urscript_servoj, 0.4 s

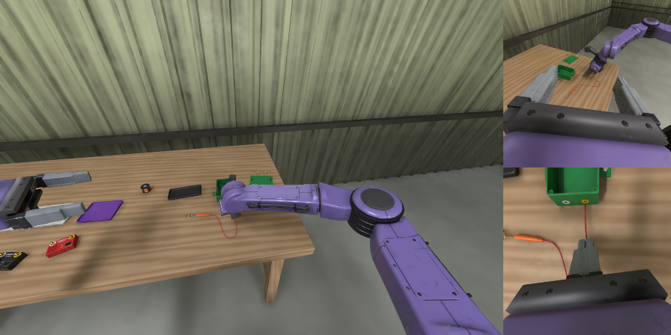R joints 95 15 77 88 -92 -76 -91, 592 32 38, 50 12 -86, 23 -97 0, 1. L joints 138 104 64 107 -5 -80 138, 446 352 309, 42 -88 -19, -91 -41 -11, 94. Torso joints 642. Camera 137 -8 574, 81 -7 -59, -9 -100 0
servoj([1.6637, 0.2701, 1.3505, 1.5357, -1.5981, -1.3300, -1.5947]) # right
rq_move(253) # right
servoj([2.4153, 1.8168, 1.1246, 1.8753, -0.0956, -1.3971, 2.4147]) # left
rq_move(0) # left
set_torso([0.642])

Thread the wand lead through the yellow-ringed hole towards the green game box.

servoj([1.6623, 0.2610, 1.3526, 1.5114, -1.5929, -1.3247, -1.6125]) # right
rq_move(244) # right
